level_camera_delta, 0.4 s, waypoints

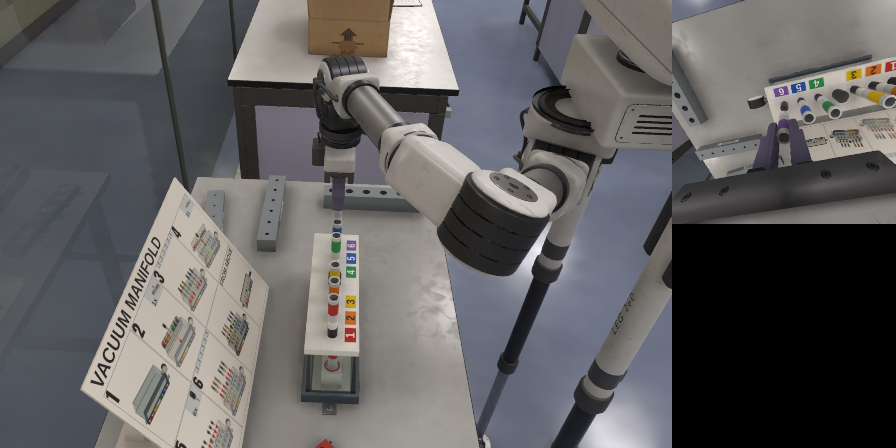R 23 589 776, 0 100 0, -3 0 -100, 14. Base. Camera 827, 2 64 77, 100 -3 0

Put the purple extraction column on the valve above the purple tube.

R500507500500500500486 B500500500
